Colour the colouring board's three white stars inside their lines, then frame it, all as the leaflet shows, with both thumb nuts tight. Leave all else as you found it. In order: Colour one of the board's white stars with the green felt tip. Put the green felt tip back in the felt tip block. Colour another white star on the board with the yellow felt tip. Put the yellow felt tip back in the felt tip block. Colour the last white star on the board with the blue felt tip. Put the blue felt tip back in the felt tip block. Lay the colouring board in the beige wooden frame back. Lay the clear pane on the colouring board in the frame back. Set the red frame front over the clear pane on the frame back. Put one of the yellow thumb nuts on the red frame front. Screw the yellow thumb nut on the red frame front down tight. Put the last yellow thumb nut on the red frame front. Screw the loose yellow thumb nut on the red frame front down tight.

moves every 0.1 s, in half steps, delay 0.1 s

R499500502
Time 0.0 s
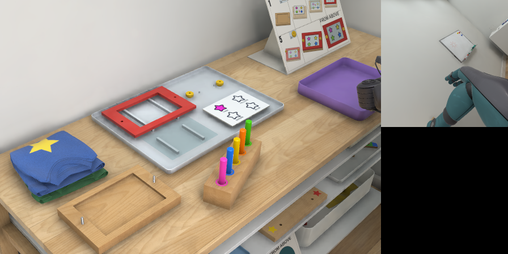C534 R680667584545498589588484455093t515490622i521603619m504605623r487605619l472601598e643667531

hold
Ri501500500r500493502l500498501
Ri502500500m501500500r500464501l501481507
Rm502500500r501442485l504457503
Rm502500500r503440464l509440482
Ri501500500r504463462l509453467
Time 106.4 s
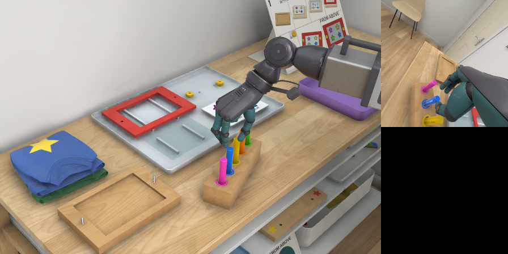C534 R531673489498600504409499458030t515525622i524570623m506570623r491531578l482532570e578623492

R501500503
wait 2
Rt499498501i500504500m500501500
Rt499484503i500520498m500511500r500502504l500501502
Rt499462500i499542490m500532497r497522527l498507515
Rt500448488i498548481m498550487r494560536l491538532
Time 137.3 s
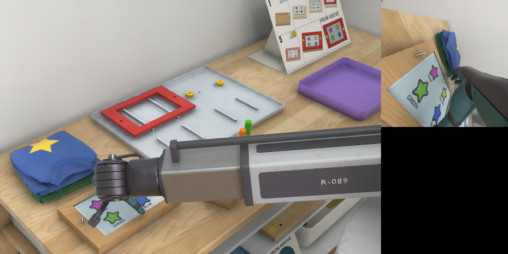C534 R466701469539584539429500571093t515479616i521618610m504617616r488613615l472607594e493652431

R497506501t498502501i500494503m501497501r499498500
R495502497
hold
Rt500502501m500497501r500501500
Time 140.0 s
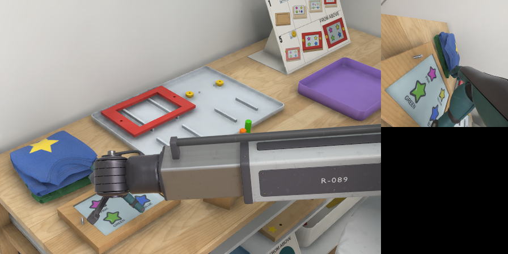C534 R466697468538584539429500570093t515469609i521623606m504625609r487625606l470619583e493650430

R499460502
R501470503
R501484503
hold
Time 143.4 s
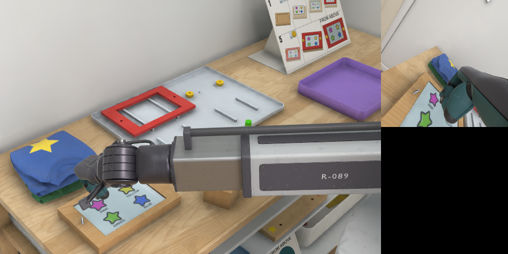C534 R452692459501597525429483568000t522545580i518550619m506537587r491531578l480532571e498644429

R474514484491498522500
R479512484492498519500
R481512485494498515500
R485510490495498509500
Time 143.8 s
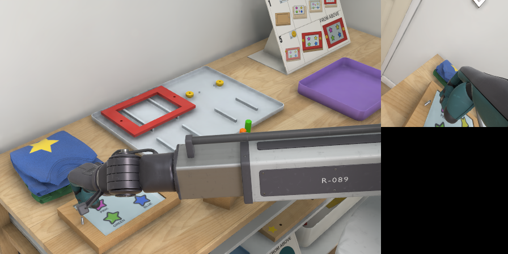C534 R446695455486597518431477568000t522545580i518550619m506537587r491531578l480532571e499648429

hold
hold
hold
R500510504
R500522504
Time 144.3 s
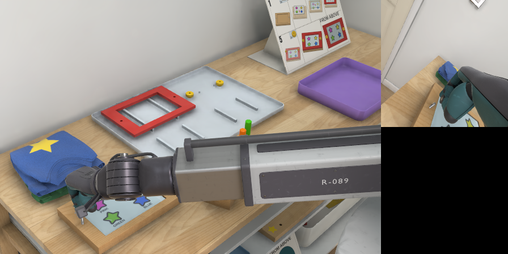C534 R445696454483597517431476568000t522545580i518550619m506537587r491531578l480532571e499649428

R500526504
R501526503
R503518506
R505510507
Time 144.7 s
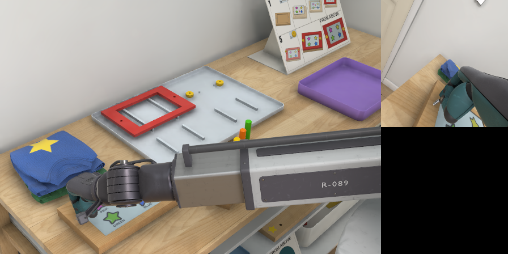C534 R445701454483597517431476568000t522545580i518550619m506537587r491531578l480532571e499654428

R507504508
R505500507
R503492506
R503484504
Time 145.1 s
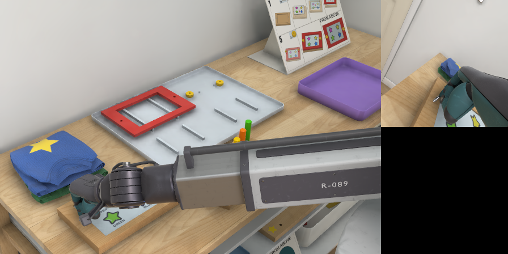C534 R446702455483597517431476568000t522545580i518550619m506537587r491531578l480532571e500655429

R501474503
R503466504501500498500
R511472508505502491500
R519484515508504481500
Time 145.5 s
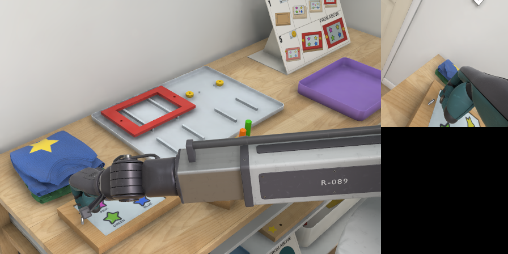C534 R446697456483597517431476568000t522545580i518550619m506537587r491531578l480532571e500650430

R526488518509504473500
R534488522511502470500
R535486523512504468500
R534486525513504466500
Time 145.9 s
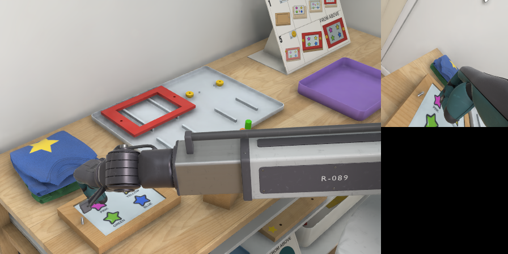C534 R452694459501597525429483568000t522545580i518550619m506537587r491531578l480532571e499646430

R534488525513504466500
R533490524512504468500
R529490522510504472500
R525492517510502476500
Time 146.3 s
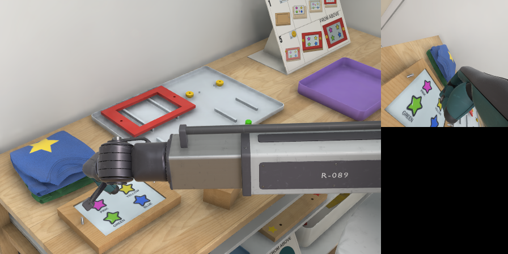C534 R461691465525591534428494569000t522545580i518550619m506537587r491531578l480532571e495643430

R518494514508502481500
R512496511505502487500
hold
R503500504
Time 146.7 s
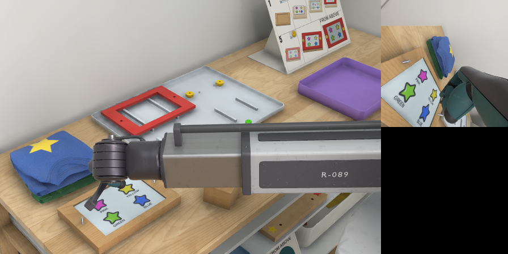C534 R465690468538584538429500570000t522545580i518550619m506537587r491531578l480532571e493642430

hold
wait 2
Rt499500502i500503501
Rt498498513i499516504m499504507r500501506l500500501
Rt496480535i500533504m498519526r498512526l498505514
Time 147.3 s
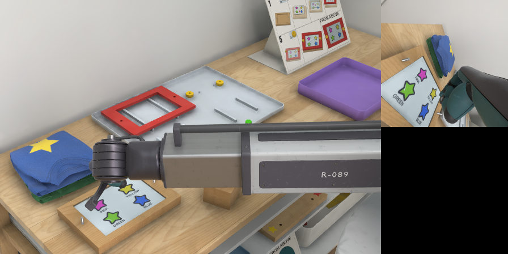C534 R466690468538584539429500570000t522545581i518552620m506537588r491531578l480532571e493642430

Rt495458539i502542500m497547534r497536541l494524531
Rt495448526i504536497m499554526r495563534l492554530
Rt498467509i504522496m500542510r496557516l493560513
Rt499482500m500524500r501532502l497540499
